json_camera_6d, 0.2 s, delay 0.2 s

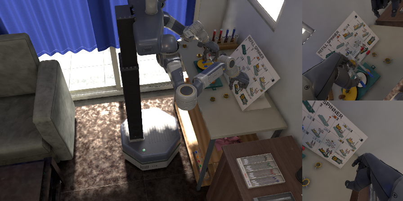R 481 -75 1446, 1 66 75, 99 -12 9, 34, tips 15 13 124, 16 80 126, 7 44 74, -10 41 65, -21 39 59. L 372 -259 1623, 2 66 75, -99 -8 9, 19, tips 15 -19 125, 17 -63 124, 6 -44 74, -10 -40 66, -21 -39 60. Base. Camera 2069, -2 -66 -75
{"right": {"position": [0.481, -0.075, 1.446], "rotation": [-0.154, -0.740, 0.655, 0.988, -0.124, 0.091], "gripper": 0.034, "thumb": [0.015, 0.013, 0.124], "index": [0.016, 0.080, 0.126], "middle": [0.007, 0.044, 0.074], "ring": [-0.010, 0.041, 0.065], "little": [-0.021, 0.039, 0.059]}, "left": {"position": [0.372, -0.259, 1.623], "rotation": [-0.123, 0.747, -0.653, -0.992, -0.082, 0.093], "gripper": 0.019, "thumb": [0.015, -0.019, 0.125], "index": [0.017, -0.063, 0.124], "middle": [0.006, -0.044, 0.074], "ring": [-0.010, -0.040, 0.066], "little": [-0.021, -0.039, 0.060]}, "base": [0.000, 0.000, 0.000]}

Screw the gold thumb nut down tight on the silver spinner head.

{"right": {"position": [0.482, -0.077, 1.448], "rotation": [-0.154, -0.739, 0.656, 0.988, -0.123, 0.093], "gripper": 0.034, "thumb": [0.015, 0.014, 0.124], "index": [0.016, 0.080, 0.126], "middle": [0.007, 0.044, 0.074], "ring": [-0.010, 0.041, 0.065], "little": [-0.022, 0.040, 0.059]}, "left": {"position": [0.401, -0.265, 1.630], "rotation": [-0.109, 0.748, -0.655, -0.994, -0.072, 0.083], "gripper": 0.031, "thumb": [0.016, -0.019, 0.125], "index": [0.013, -0.087, 0.125], "middle": [0.006, -0.044, 0.075], "ring": [-0.010, -0.041, 0.067], "little": [-0.022, -0.039, 0.059]}, "base": [0.000, 0.000, 0.001]}
